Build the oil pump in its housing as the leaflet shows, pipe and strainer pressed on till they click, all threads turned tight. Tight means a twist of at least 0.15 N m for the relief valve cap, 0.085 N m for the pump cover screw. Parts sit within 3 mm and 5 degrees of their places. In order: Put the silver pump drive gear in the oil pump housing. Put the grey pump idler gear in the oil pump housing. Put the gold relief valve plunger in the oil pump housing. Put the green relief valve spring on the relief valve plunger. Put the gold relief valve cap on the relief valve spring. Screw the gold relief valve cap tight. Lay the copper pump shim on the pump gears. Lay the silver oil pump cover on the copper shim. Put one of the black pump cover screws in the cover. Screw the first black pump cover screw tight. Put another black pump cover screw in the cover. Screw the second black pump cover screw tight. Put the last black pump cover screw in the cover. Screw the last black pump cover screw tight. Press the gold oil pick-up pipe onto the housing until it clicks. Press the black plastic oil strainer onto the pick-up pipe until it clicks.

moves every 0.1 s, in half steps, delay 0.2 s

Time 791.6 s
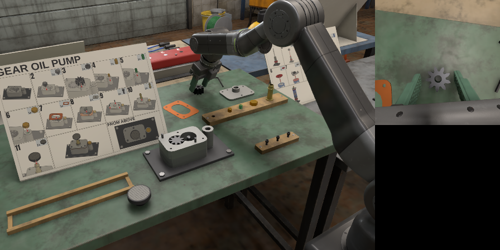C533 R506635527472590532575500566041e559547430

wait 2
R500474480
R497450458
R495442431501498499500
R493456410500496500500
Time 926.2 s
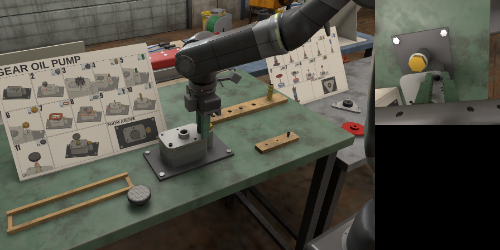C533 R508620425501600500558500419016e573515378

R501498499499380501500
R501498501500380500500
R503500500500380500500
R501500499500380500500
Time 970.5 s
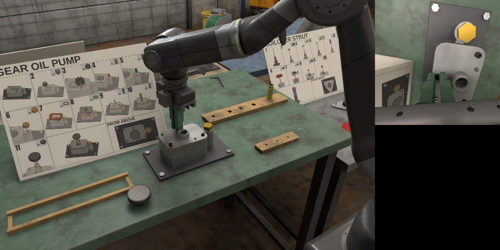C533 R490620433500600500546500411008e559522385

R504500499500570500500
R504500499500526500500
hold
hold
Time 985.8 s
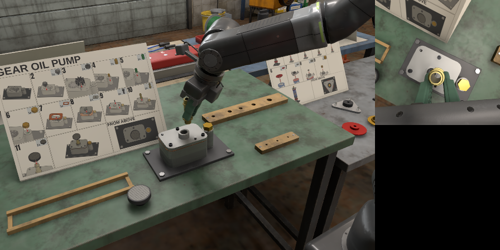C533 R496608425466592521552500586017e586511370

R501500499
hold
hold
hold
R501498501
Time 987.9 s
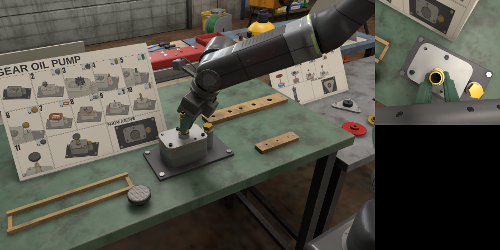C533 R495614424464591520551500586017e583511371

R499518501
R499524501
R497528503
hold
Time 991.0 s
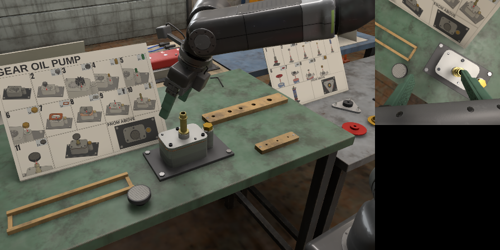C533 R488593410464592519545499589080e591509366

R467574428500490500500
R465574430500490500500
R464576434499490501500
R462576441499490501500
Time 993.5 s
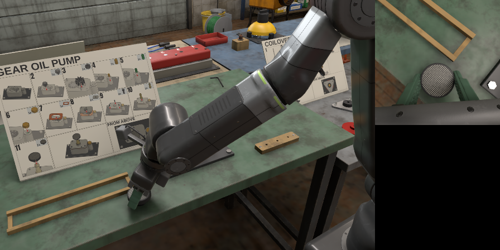C533 R468635384462591513532500595054e558520362

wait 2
R506466506
R510432515
R522414529500504500500
R530416543500506500500
R538418556500506500500
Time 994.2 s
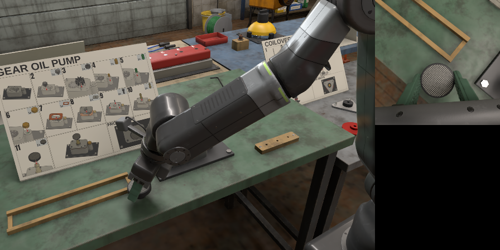C533 R469626386461591513532500595054e566516363

R543424564501506499500
R546430567501508499500
R545432569500508500500
R546434570500508500500
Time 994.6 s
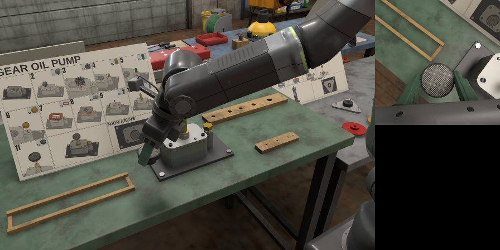C533 R477609398462591515537500593054e579512366

R548436572500508500500
R550442574500508500500
R550456574501508499500
R540492559501506499500
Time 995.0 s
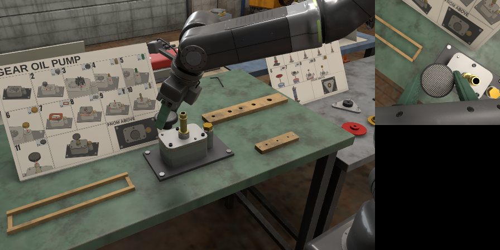C533 R487595413463591517542501591054e589510368

R526524539500506500500
R513526518
hold
R503500500
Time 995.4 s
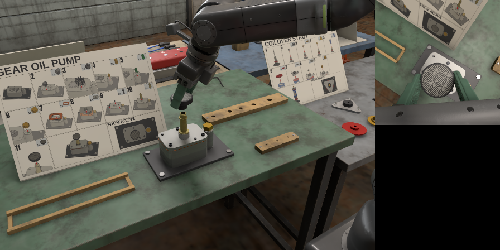C533 R494595425464591518546501589054e590510369

hold
R500502500
R499508499501500499500
R500516497
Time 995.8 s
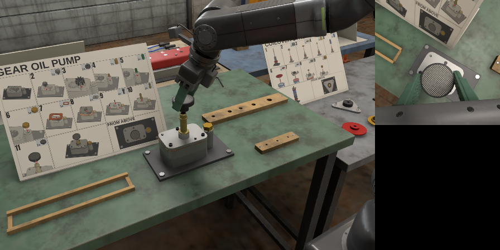C533 R494595425464591518546501589054e590510369

R501520499
R503518500
R503514500
hold
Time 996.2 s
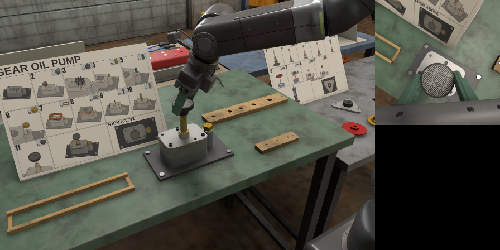C533 R494599425464591519546499589054e589510369

hold
hold
R501504499
R500510500
R500512500
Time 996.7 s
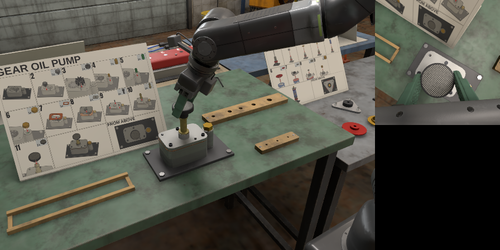C533 R494600425464591519546500589054e588510370

R500516500
R499522501
R499526501
hold
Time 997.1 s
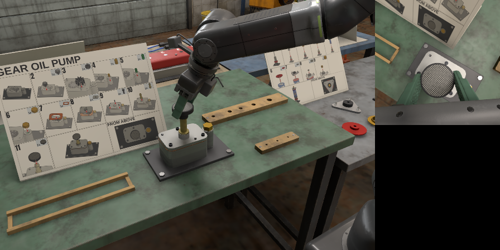C533 R494601425464591519546499589054e588510370

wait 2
R500516500
R501508501499500496517
R501506501
hold
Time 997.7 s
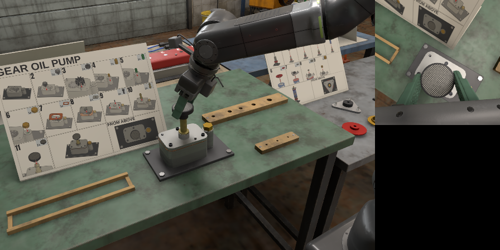C533 R494601425463591520546500589054e588510370

hold
hold
hold
hold
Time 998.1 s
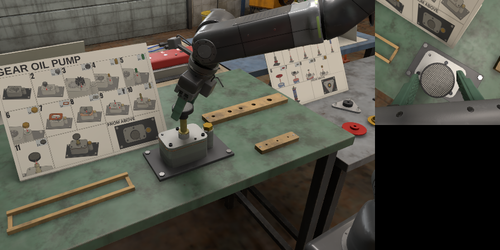C533 R494602425465592519546499589071e587510370

hold
R500466500
R500432500
R503420500
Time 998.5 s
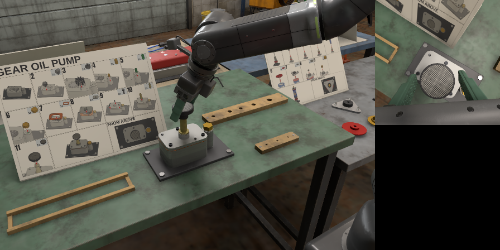C533 R494599425465592519546499589071e588510370

R503432500
R503458500
hold
hold
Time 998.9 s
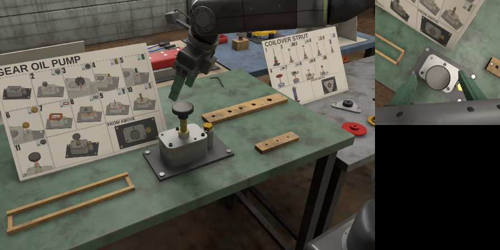C533 R494586425465592519546499589071e591510368

hold
hold
hold
hold
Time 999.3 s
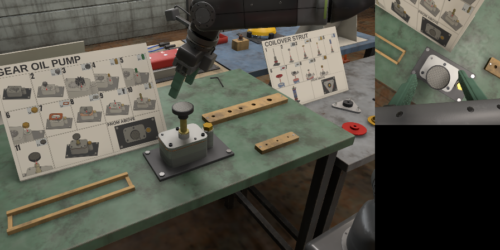C533 R494585425465592519546499589071e592509368

hold
hold
hold
hold
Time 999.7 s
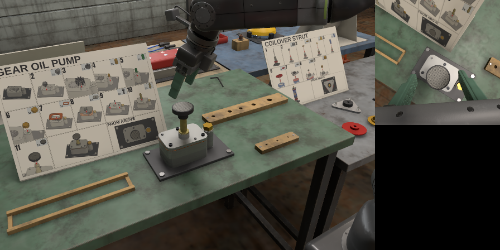C533 R494585425465592519546499589071e592509368

done
